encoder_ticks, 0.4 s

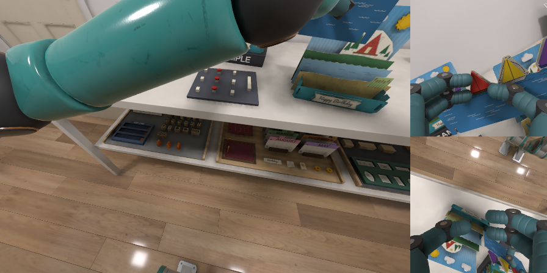R joints 102 72 -70 107 107 -96 -59, 436 -216 275, 0 0 -100, -48 88 0, 17, tips 0 -18 129, 12 16 131, -12 16 131. L joints 47 19 -50 108 -34 -58 129, 564 -47 212, 96 -30 0, -27 -85 -45, 18, tips 0 19 129, 12 -15 131, -12 -15 131. Torso joints 473. Base. Head 18 50. Camera 181 24 220, 61 20 -77, 31 -95 0
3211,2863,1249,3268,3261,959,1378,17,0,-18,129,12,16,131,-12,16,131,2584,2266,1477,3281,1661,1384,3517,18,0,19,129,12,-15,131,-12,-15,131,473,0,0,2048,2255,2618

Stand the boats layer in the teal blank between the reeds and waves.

3211,2863,1249,3269,3261,959,1378,17,0,-17,130,12,17,131,-12,16,130,2584,2266,1477,3281,1661,1383,3517,3,0,15,127,12,-12,129,-12,-13,130,473,-2,-17,2058,2255,2618
